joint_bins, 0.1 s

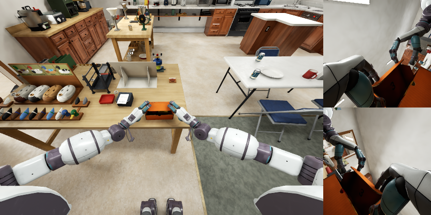R joints 36 52 -68 106 -112 -31 138, 613 -79 934, 80 44 -40, 13 52 85, 49, tips 21 24 153, 30 93 155, 6 93 155. L joints 30 53 -61 107 -117 -31 140, 612 109 935, 83 -41 -38, -14 51 -85, 51, tips 22 -23 153, 30 -94 155, 6 -94 155. Torso joints 559. Base. Head 0 50. Camera 118 0 1535, 64 0 -77, 0 -100 0

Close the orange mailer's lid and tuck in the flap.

128 128 128 128 128 128 128 108 128 127 128 128 128 128 128 128 128 128 128 128 128 128 128 128 104 128 128 128 128 128 128 128 128 128 128 128 128 128 128 128
